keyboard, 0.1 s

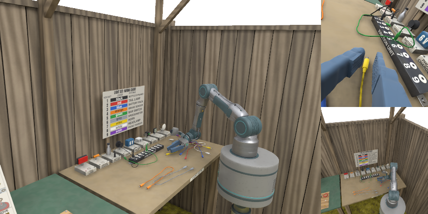R 102 735 1724, -82 36 -45, -52 -11 85, 20. Base. Camera 1619, 1 23 97, 100 -5 0

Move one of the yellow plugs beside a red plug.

> a3 f6 s3 x4
